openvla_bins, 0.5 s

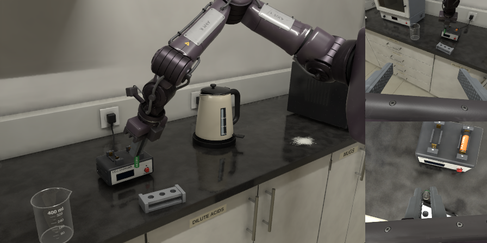R -129 81 908, -35 75 57, 61 -28 74, 13. L 301 25 472, -80 24 55, 49 -25 83, 110. Camera 538, 0 -94 -34

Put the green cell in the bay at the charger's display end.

92 112 164 134 178 154 23 128 128 128 128 128 128 255
